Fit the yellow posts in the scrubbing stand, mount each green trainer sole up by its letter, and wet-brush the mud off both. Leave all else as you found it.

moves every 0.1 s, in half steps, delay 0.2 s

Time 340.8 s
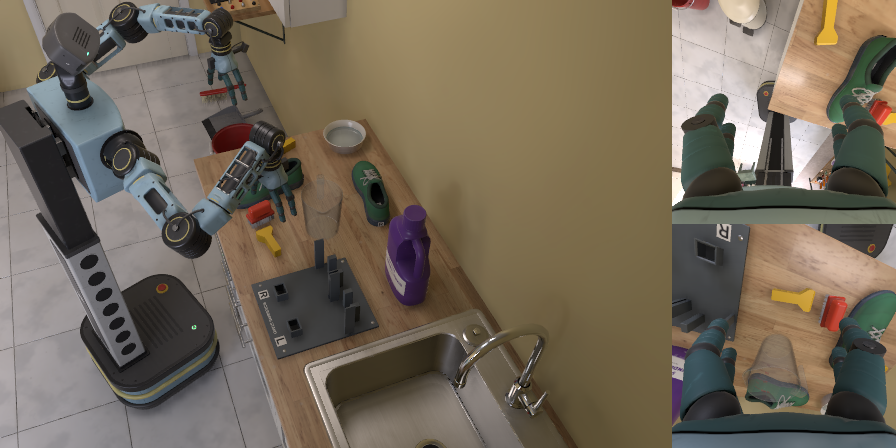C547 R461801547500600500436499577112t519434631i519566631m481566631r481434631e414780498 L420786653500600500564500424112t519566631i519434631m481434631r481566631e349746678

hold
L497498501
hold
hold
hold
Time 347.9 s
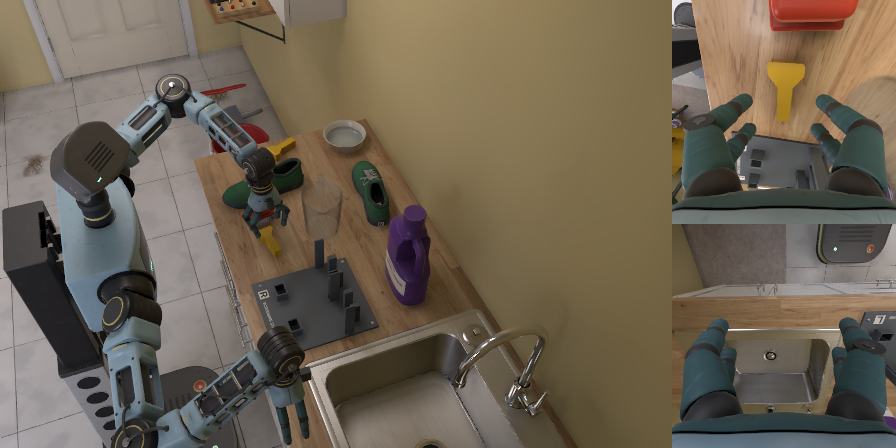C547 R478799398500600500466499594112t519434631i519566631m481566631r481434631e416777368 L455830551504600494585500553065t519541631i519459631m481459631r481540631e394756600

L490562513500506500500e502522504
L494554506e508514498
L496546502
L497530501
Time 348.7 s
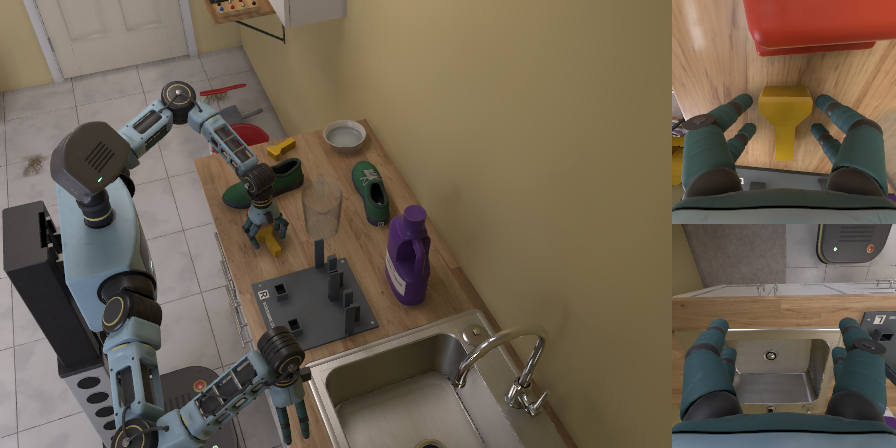C547 R478799398500600500466499594112t519434631i519566631m481566631r481434631e416777368 L454845554503600494587500550065t519541631i519459631m481459631r481540631e396761600

Lt500495500i500504500m500505500r500496500
Lt500495500i500505500m500505500r500495500
Lt500495500i500505500m500505500r500495500
Lt500495500i500505500m500505500r500495500
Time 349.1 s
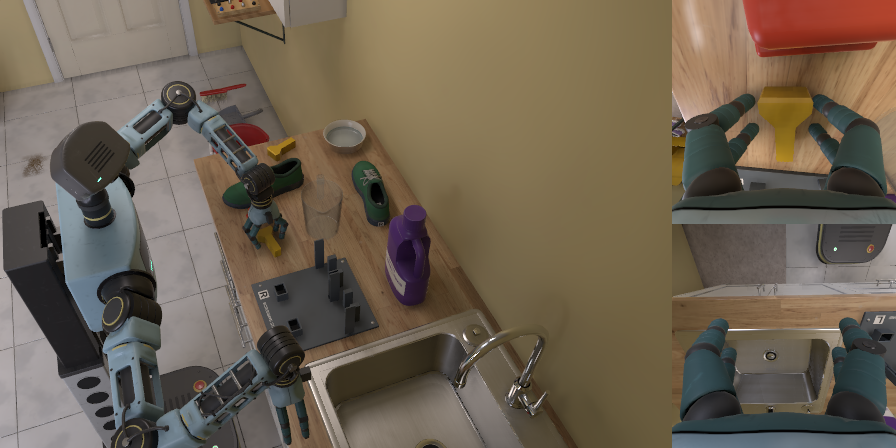C547 R478799398500600500466499594112t519434631i519566631m481566631r481434631e416777368 L454845554503600494587500550057t519536631i519463631m481464631r481537631e396761600

Lt500495500i500505500m500505500r500495500
Lt500495500i500505500m500505500r500495500
Lt500500499i500500499m500505500r500494500
Lt500501500m500505500r500494500
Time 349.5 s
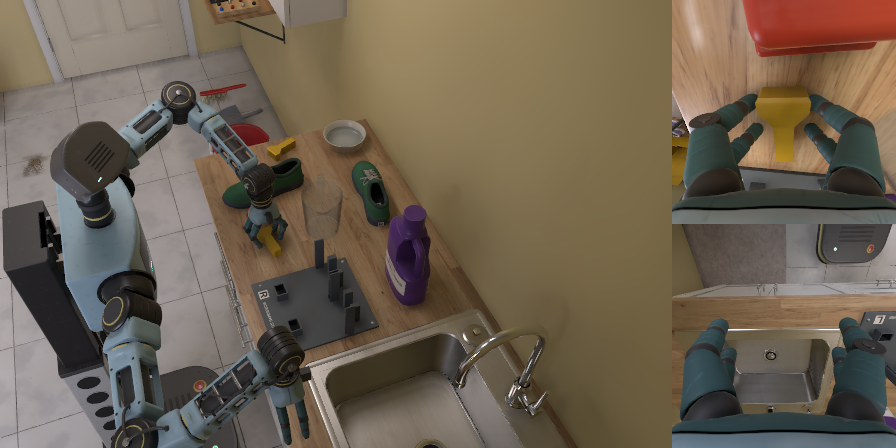C547 R478799398500600500466499594112t519434631i519566631m481566631r481434631e416777368 L454845554503600494587500550048t519531631i519467632m481468631r481532631e396761600

Lm500505500r500494500
Lm500505500r500494500
Lm500505500r500494499
Lm500505500r500494500
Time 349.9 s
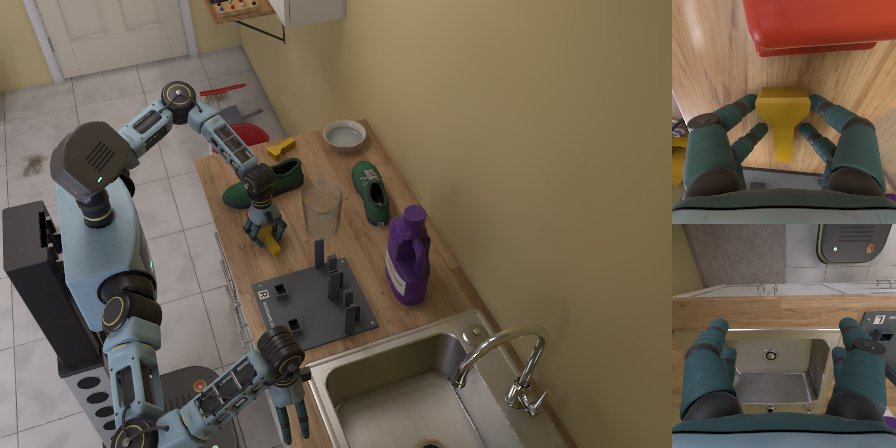C547 R478799398500600500466499594112t519434631i519566631m481566631r481434631e416777368 L454845554503600494587500550049t519532631i519466631m481475631r481525632e396761600

Lm500505500r500494500
Lm500505500r500495500
Lm500505500r500494500
Lm500505500r500497500
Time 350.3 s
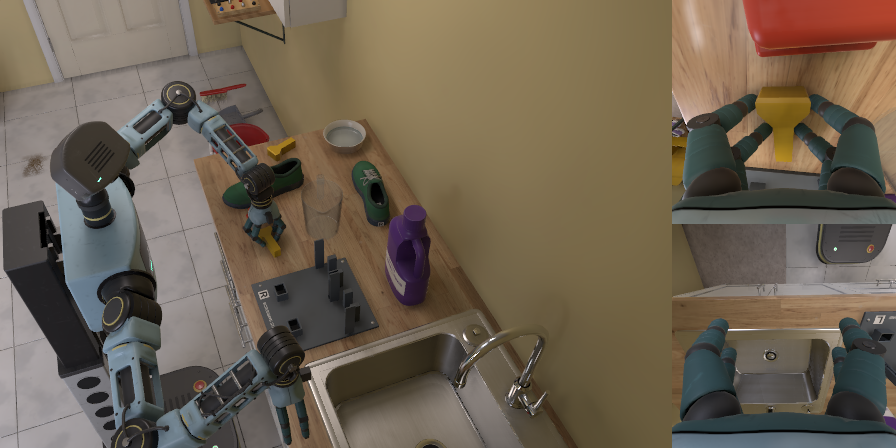C547 R478799398500600500466499594112t519434631i519566631m481566631r481434631e416777368 L454845554503600494587500550049t519532631i519466631m481479631r481519631e396761600

Lt500489498i500515498m500515495r500485494
Lt500479494i500531491m500529485r500471484
Lt500471489i500542483m500538475r500461474
Lt500473490
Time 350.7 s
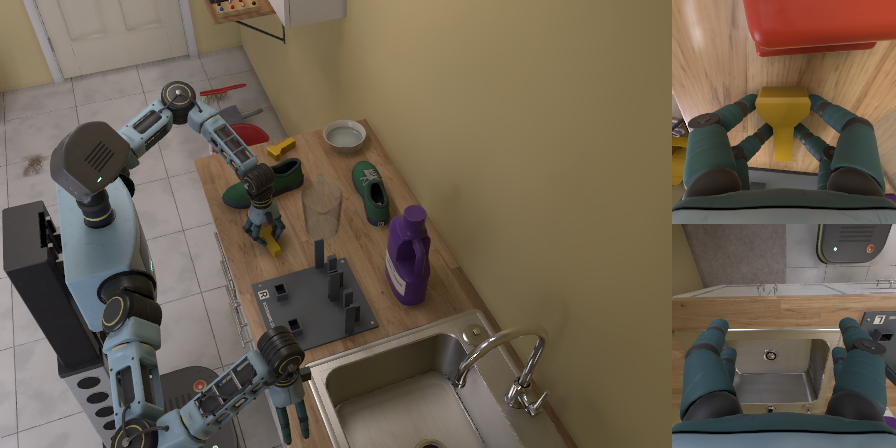C547 R478799398500600500466499594112t519434631i519566631m481566631r481434631e416777368 L454845554503600494587500550045t519530631i519468631m481483631r481516631e396761601

Li500541482
Lr500463476
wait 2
L497476501
L498450499499496502500
L501414489495488509500
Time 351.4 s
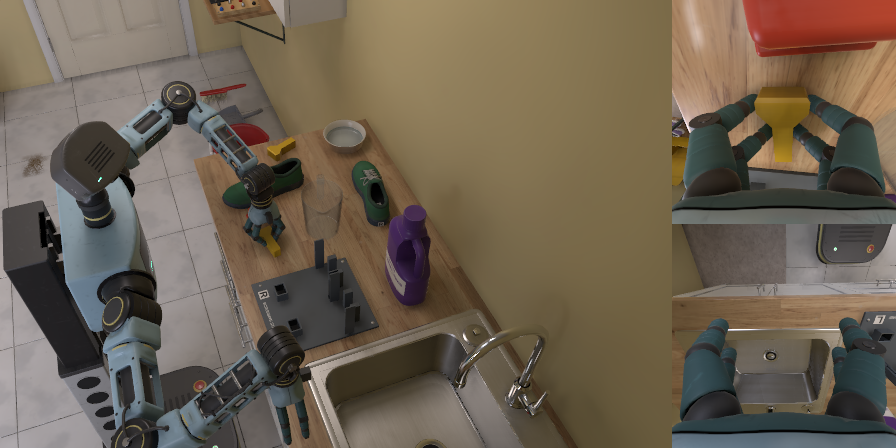C547 R478799398500600500466499594112t519434631i519566631m481566631r481434631e416777368 L454845554503600494587500550043t519528630i519469631m481483631r481515631e396761601

L507388476489478519500
L514374455483462534500
L520374437476448546500
L523380423471440555500
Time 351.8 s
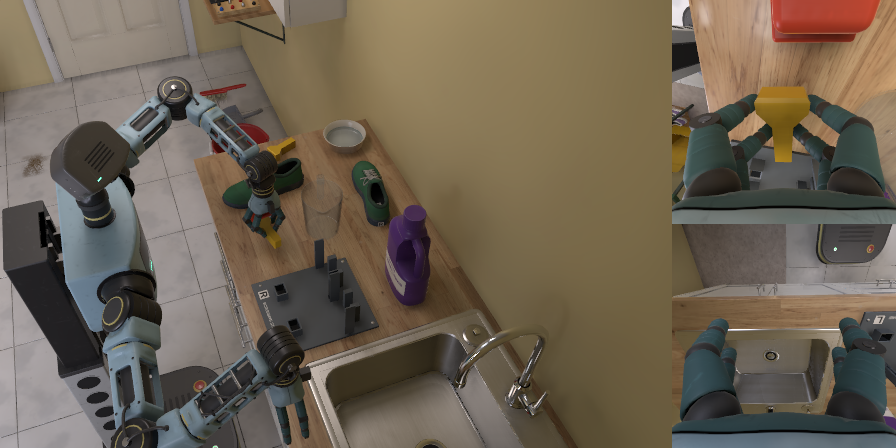C547 R478799398500600500466500594112t519434631i519566631m481566631r481434631e416777368 L455829550495599489580510559043t519528630i519469631m481483631r481515631e396756599

L525386420468436560500
L524396417467434562500
L523406419467432562500
L523420419467432562500
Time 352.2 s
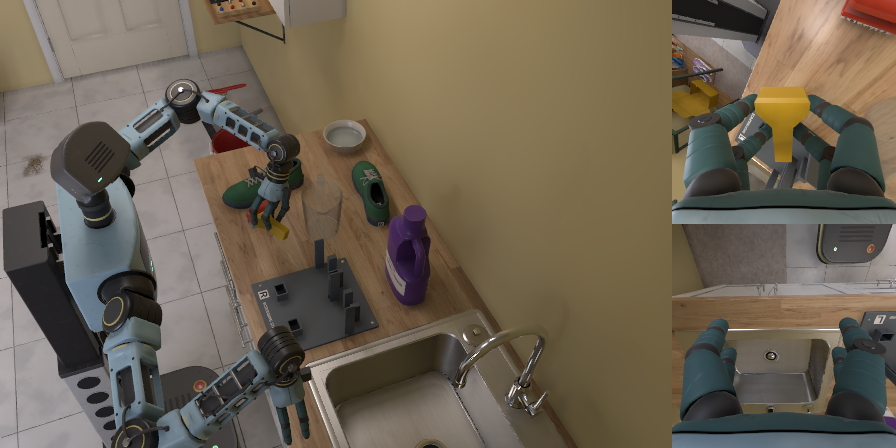C547 R478799398500600500466500594112t519434631i519566631m481566631r481434631e416777368 L458812539474592471552538576043t519528630i519469631m481484631r481515631e403754592

L522432421469432563500
L522446421469432563500
L522456421468432560500
L521470420468432560500e508528498
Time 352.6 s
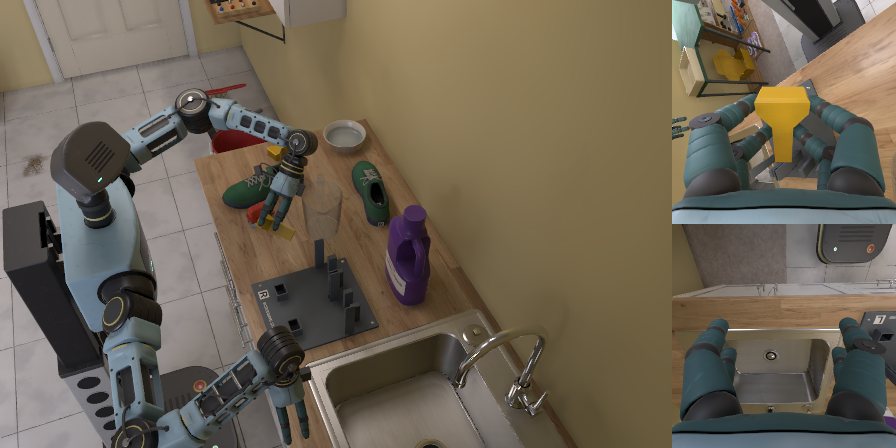C547 R478799398500600500466500594112t519434631i519566631m481566631r481434631e416777368 L462797523461570440497564577043t519528630i519469631m481484631r481515631e412756583

L520482421467432562500
L520496421467432562500
L520506421467432562500
L519520419469430563500
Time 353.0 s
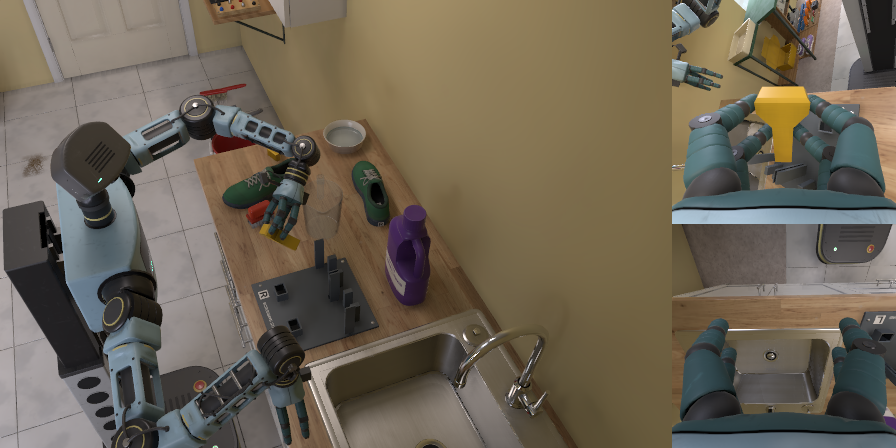C547 R478799398500600500466499594112t519434631i519566631m481566631r481434631e416777368 L466793509469545416448566555043t519528630i519469631m481484631r481515631e412761584

L519532419469430563500
L516544419469430563500
L516556419470430561500
L516566419470430561500
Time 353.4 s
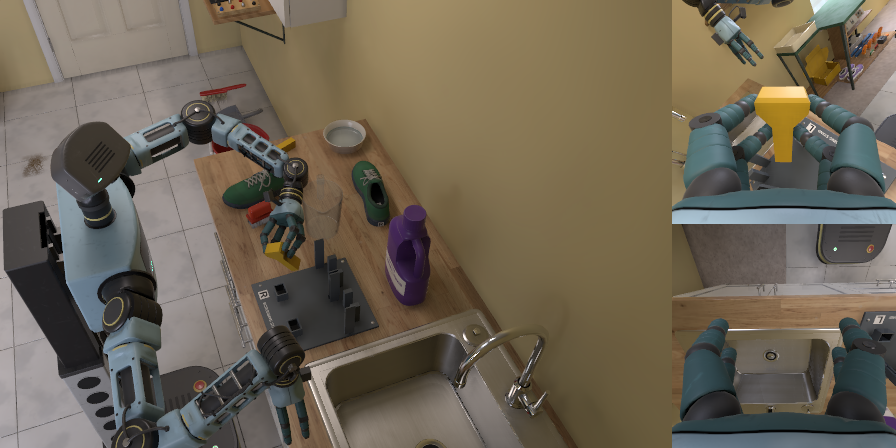C547 R478799398500600500466499594112t519434631i519566631m481566631r481434631e416777368 L470797495492522403413547517043t519528630i519469631m481484631r481515631e410769588

L515574421471432559500r500464477
L512584431475442552500
L507590447481454542500
L502588464487468527500
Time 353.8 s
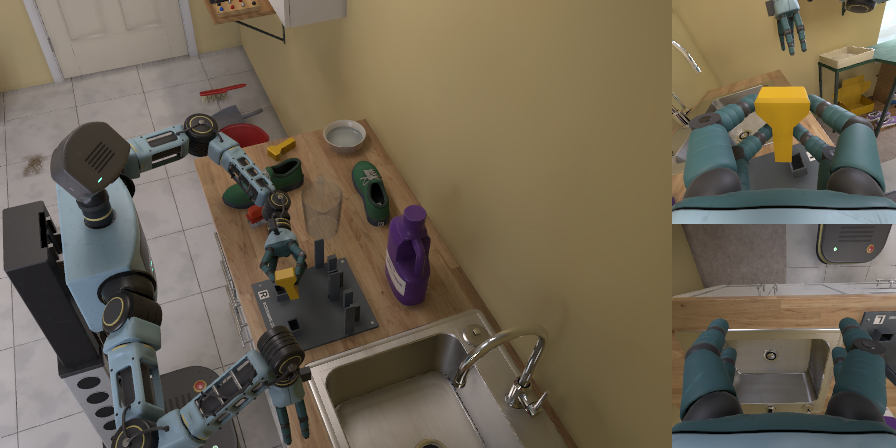C547 R478799398500600500466499594112t519434631i519566631m481566631r481434631e416777368 L474808481524508403404515477043t519528630i519469631m481484631r481515631e409783588

L499578481493482517500
L497552494
L497528498
L497510501500498500500
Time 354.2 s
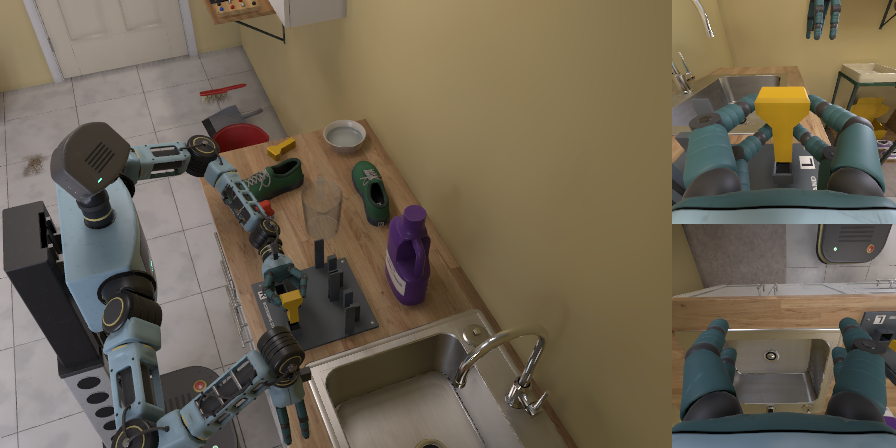C547 R478799398500600500466499594112t519434631i519566631m481566631r481434631e416777368 L475820477536507407407502464043t519528630i519469631m481484631r481515631e407797584

hold
hold
hold
L497500501
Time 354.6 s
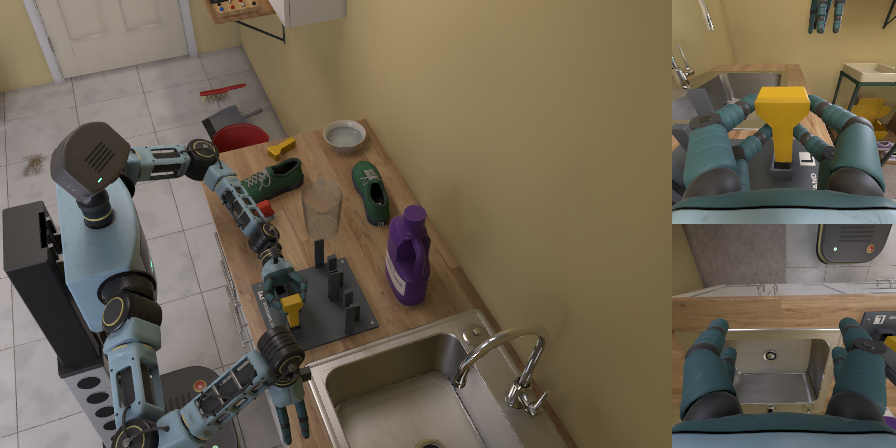C547 R478799398500600500466499594112t519434631i519566631m481566631r481434631e416777368 L475822477537507407407501463043t519528630i519469631m481484631r481515631e407798584

L499506502
L499510502501498498500
L498512503
L498514503t499479493i500536483m500537476
L499514502498498499500t499496499i500527487m500531480r500455472
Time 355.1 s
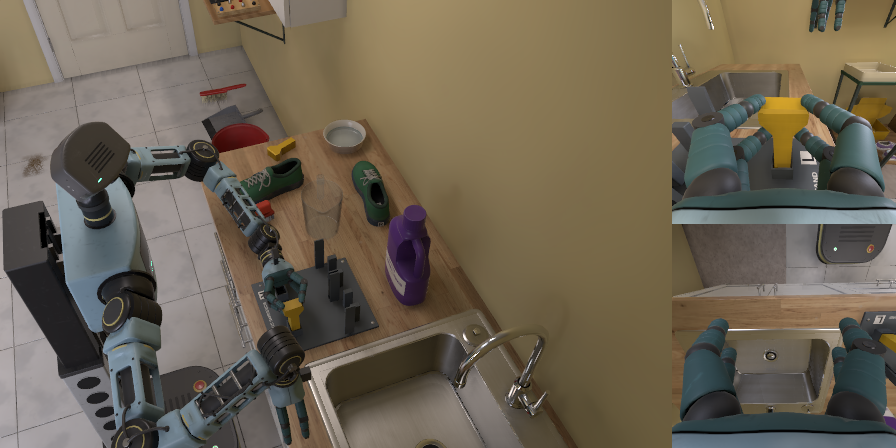C547 R478799398500600500466499594112t519434631i519566631m481566631r481434631e416777368 L476823477537507407407502463012t520509624i519481628m481489629r481522633e406799584

L496514500
L494514499
L494516499
L494518499
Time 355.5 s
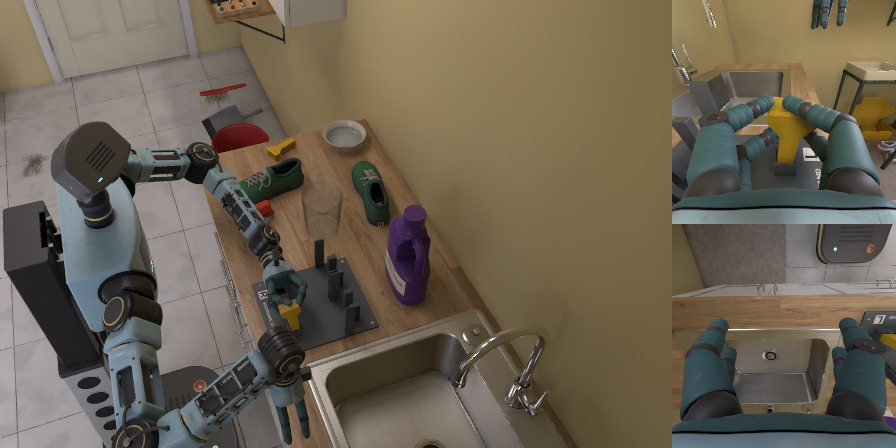C547 R478799399499600500466500594112t519434631i519566631m481566631r481434631e416777368 L476825477538506408407503462008t520506624i519483628m481491628r481524633e406801583

L493518496
L490518497
L496498500500500500500
hold
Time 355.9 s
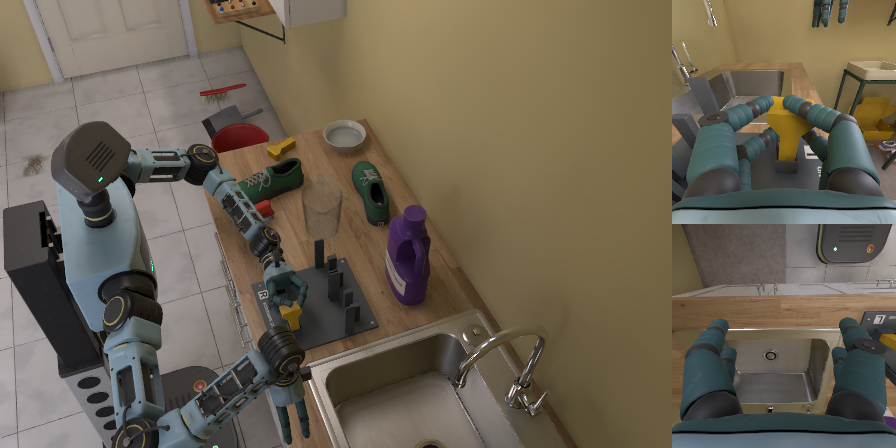C547 R478799399500600500466500594112t519434631i519566631m481566631r481434631e416777368 L476826478538505408408503462009t521506624i519481628m481491628r481523633e406801583

hold
hold
L496498500
hold
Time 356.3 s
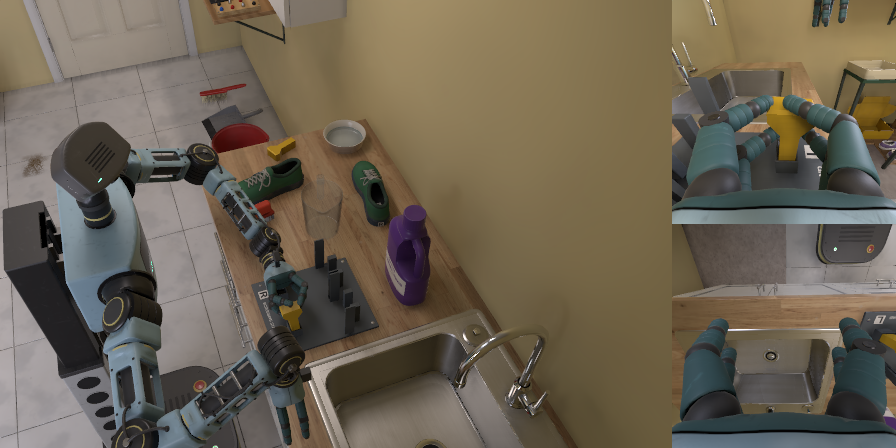C547 R478799398500600500466499594112t519434631i519566631m481566631r481434631e416777368 L477826478538506408407503462009t521506624i519482628m481491628r481523633e406801583

L496494500
L496488500
L496482500
hold
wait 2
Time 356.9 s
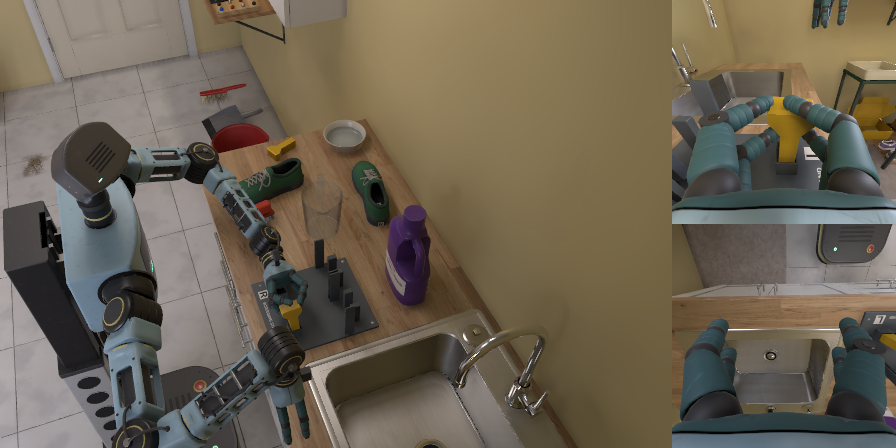C547 R478799398499600500466499594112t519434631i519566631m481566631r481434631e416777368 L476824478538506408407503462008t521507624i519482628m481491628r481523633e406800583

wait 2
L498494499499500502500
L498490499498500503500
L501486498497500505500
L501486498497500505500
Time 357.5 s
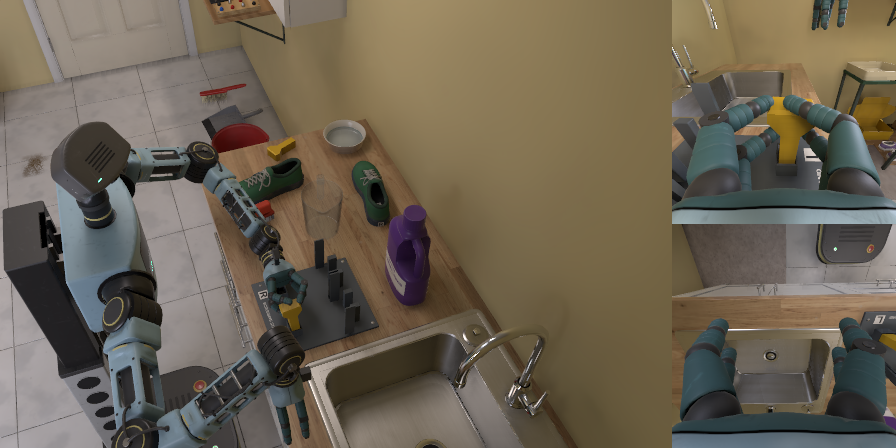C547 R478799398500600500466499594112t519434631i519566631m481566631r481434631e416777368 L477824478538506408407503462008t521507624i519482628m481491628r481524633e406799583

L501490498497500505500
L501496498497500505500
L501504498
L500510500
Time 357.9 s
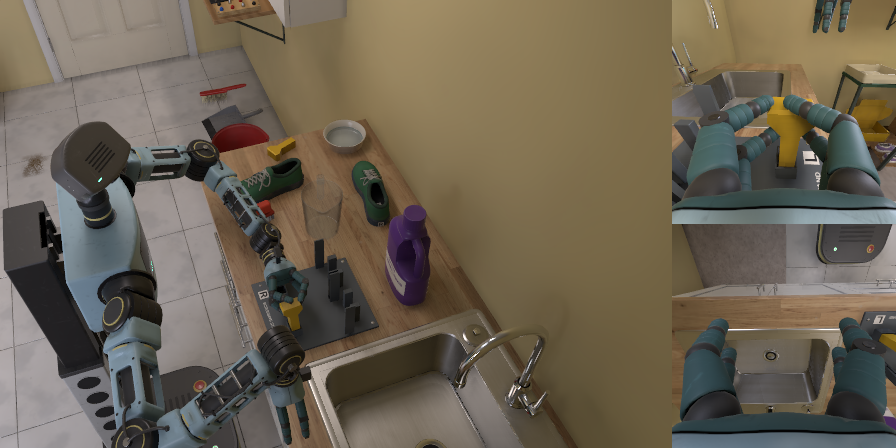C547 R478799399500600500466500594112t519434631i519566631m481566631r481434631e416777368 L477822478538506408407499462009t521507624i519482628m481491628r481524633e407798583

L498516499
L497520498
L498518496
L497514498
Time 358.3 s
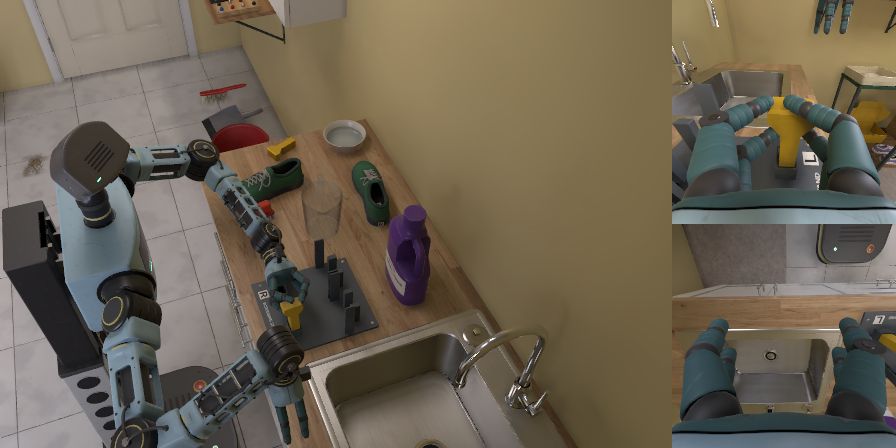C547 R478799399500600500466500594112t519434631i519566631m481566631r481434631e416777368 L477824478538507408407498462009t521507624i519482628m481491628r481524633e407799583

L497514498
L497514498
L497514498
L497514498
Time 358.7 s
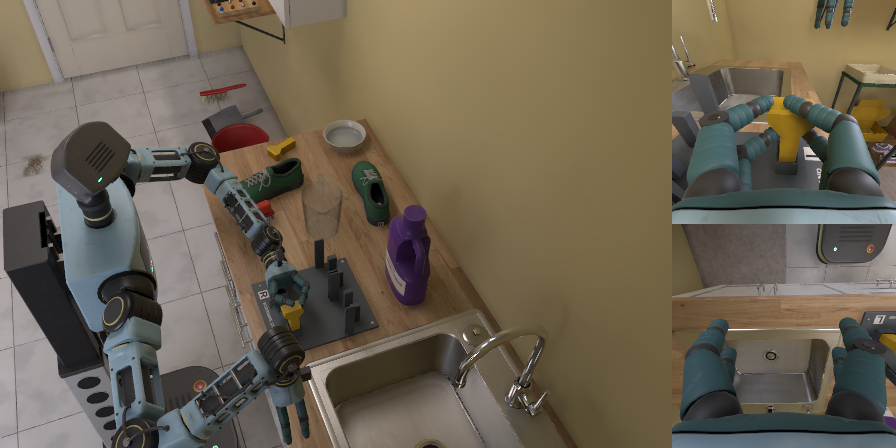C547 R478799399500600500466500594112t519434631i519566631m481566631r481434631e416777368 L478826478538507408407498462009t521507624i519482628m481491628r481524633e407800582

L497516498
L497514498
hold
L497498501500500500500
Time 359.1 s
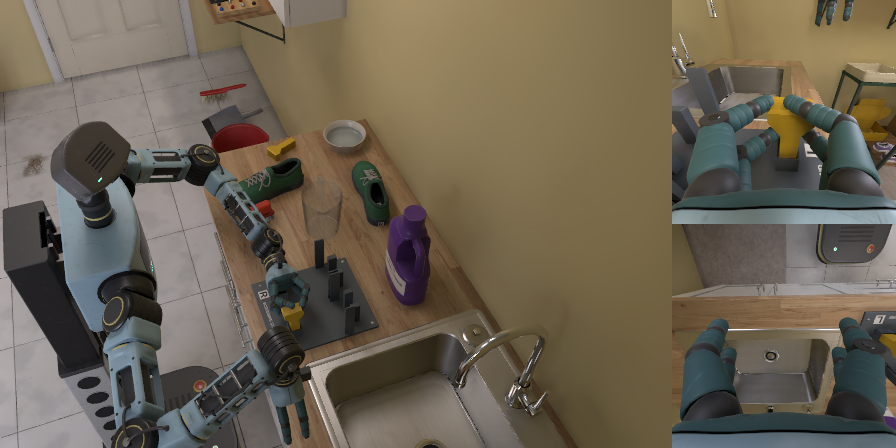C547 R478799399500600500466500594112t519434631i519566631m481566631r481434631e416777368 L478829478537507407407498462009t521507624i519482628m481491628r481524633e407801581

L497498498
hold
hold
hold
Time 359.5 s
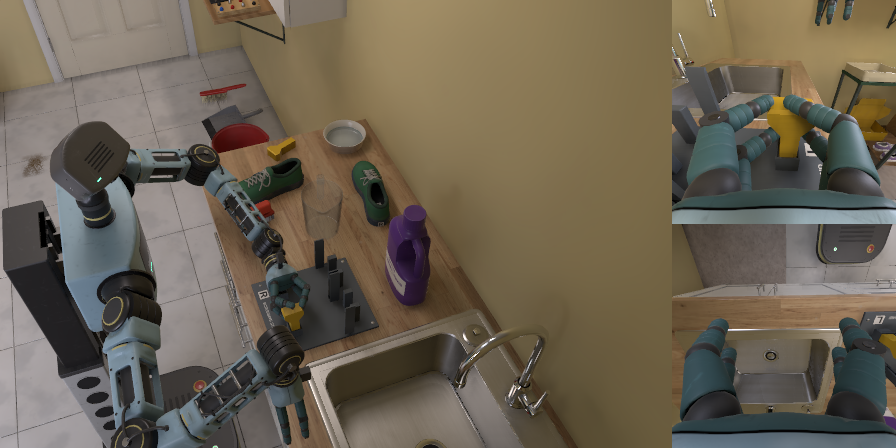C547 R478799398499600500466499594112t519434631i519566631m481566631r481434631e416777368 L478828478537507407407498463009t521507624i519482628m481491628r481524633e407800582

hold
Lm500528481r500455474
Lt499502500i500521490m500522486r500459477
Lt499515505i500503499m500501498r500481492
Lt499528507i500483503m500476503r500509498
Lt499530507i500477503m500468503r500517498
Lt498533503i500475502m500468502r500518498
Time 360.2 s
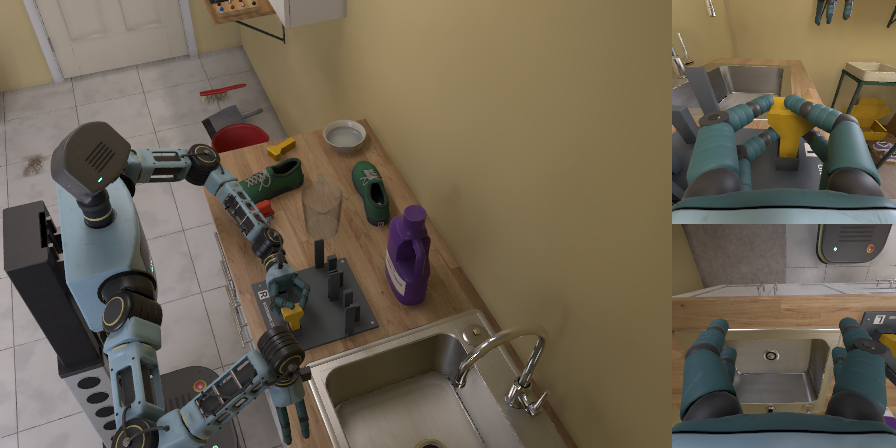C547 R478799398500600500466500594112t519434631i519566631m481566631r481434631e416777368 L478828478537507407407498463010t521508624i519482628m481491628r481525633e407800582

L497502501t498524500i500487501m500482501r500514499
Lt498512499i500495500m500493500r500505500
Lt499498500m500499500
Lt500493501i500501500r500499501
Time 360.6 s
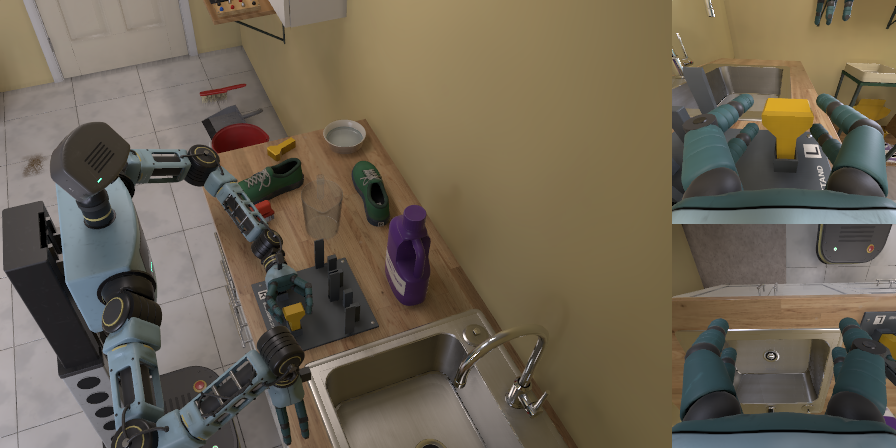C547 R478799398500600500466499594112t519434631i519566631m481566631r481434631e416777368 L477828477537507407407498463070t519545631i519459631m481460631r481541631e407801581

Lr500499500
Lt500497500r500499500
hold
hold
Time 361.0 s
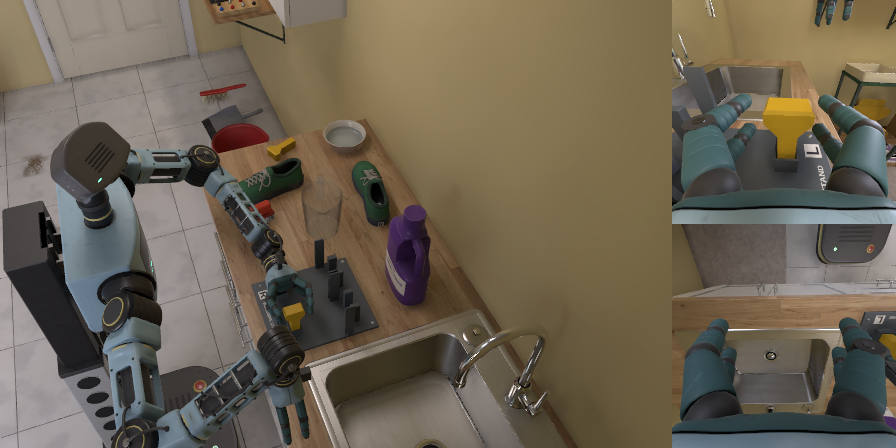C547 R478799398500600500466499594112t519434631i519566631m481566631r481434631e416777368 L477829477537507407407498462067t518542631i519459631m481459631r481542631e407801581

hold
L494480510
L490458522
L483430541503500495500
L479414557507502483500
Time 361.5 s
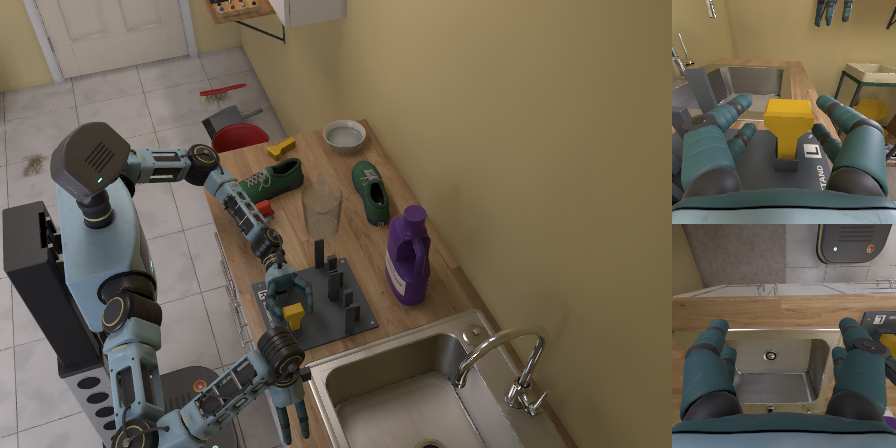C547 R478799398499600500466499594112t519434631i519566631m481566631r481434631e416777368 L477827478537507408407498462066t518541631i519459631m481459631r481541631e407801582

L479412573516506463500
L481420586528510442500
L481430593536512429500
L485440595540512422500
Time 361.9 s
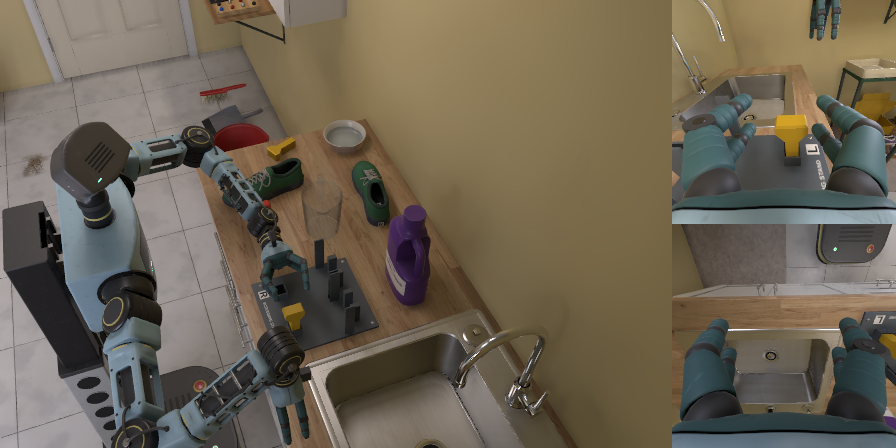C547 R478799398499600500466499594112t519434631i519566631m481566631r481434631e416777368 L475814488537508407407511464066t518541631i519459631m481459631r481541631e404792591

L485446595542514418500
L485450595543514416500
L485454595543516416500
L484458597544516419500
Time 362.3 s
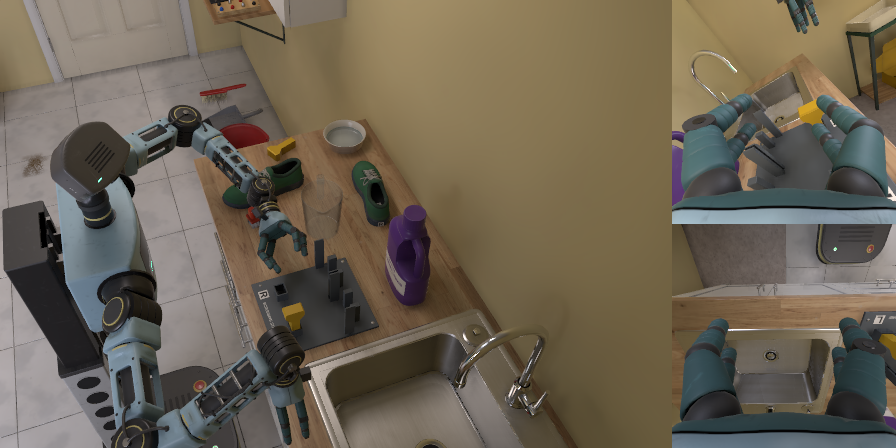C547 R478799398499600500466499594112t519434631i519566631m481566631r481434631e416777368 L472803505536514408424562480066t518541631i519459631m481459631r481541631e394779602

L484464597546518420500
L484468597547520421500
L486474598549522422500
L486478598551522423500
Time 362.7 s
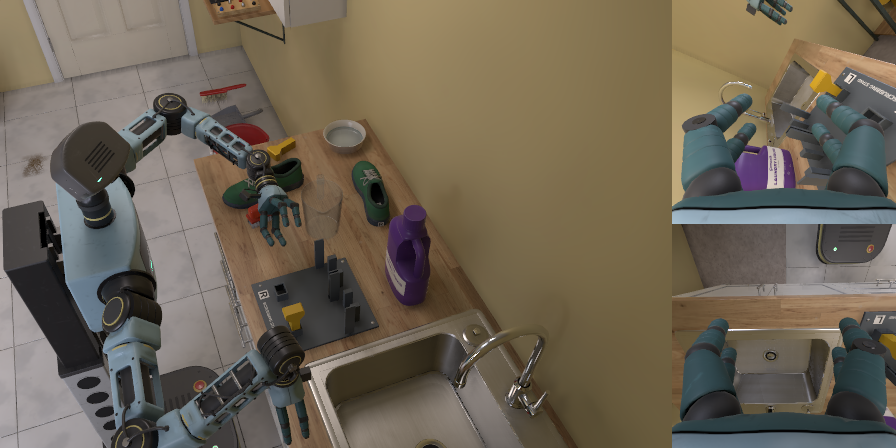C547 R478799398500600500466499594112t519434631i519566631m481566631r481434631e416777368 L470797521535521409460591505066t518541631i519459631m481459631r481541631e384774608

L486482598553524424500
L485486599553524427500
L485490599555526428500
L486492600556528431500
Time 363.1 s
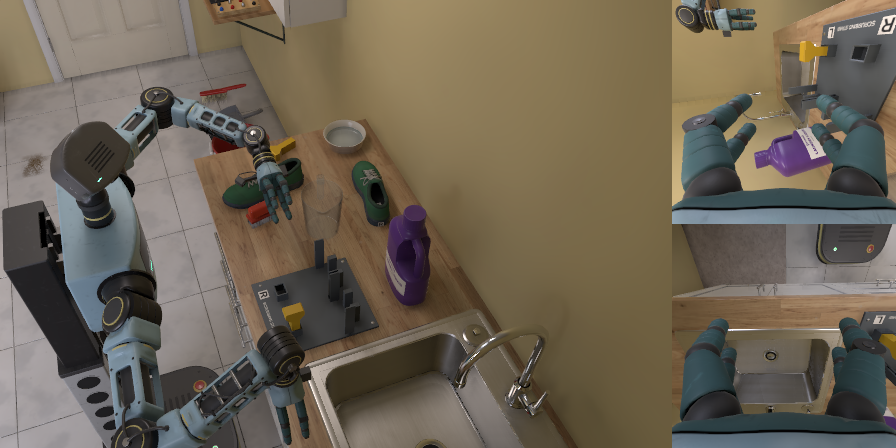C547 R478799398499600500466499594112t519434631i519566631m481566631r481434631e416777368 L468794537535532412504593535066t518541631i519459631m481459631r481541631e376772611

L485496602559532433500
L485498602560534435500
L485500602561534438500
L484502604563536439500
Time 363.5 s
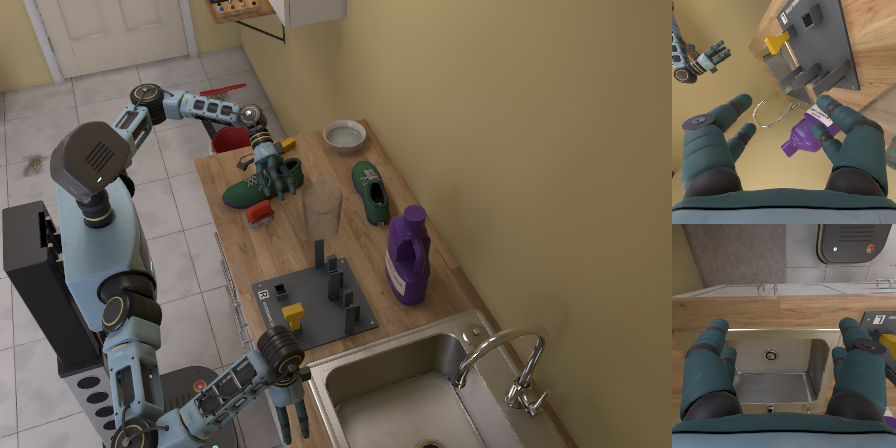C547 R478799399500600500466499594112t519434631i519566631m481566631r481434631e416777368 L466793553536545418545568558066t518541631i519459631m481459631r481541631e371771612

L483506603565538443500
L482510605568540446500
L483512606568542449500
L485514607569544452500
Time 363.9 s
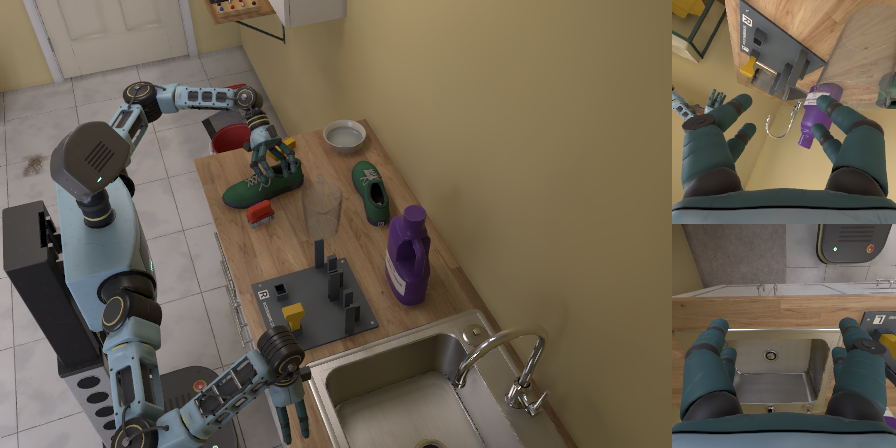C547 R478799399500600500466499594112t519434631i519566631m481566631r481434631e416777368 L464794568538558428571532563066t518541631i519459631m481459631r481541631e367770613

L484518608570546457500
L482522607572546463500
L483528610573548468500
L483532610576550472500
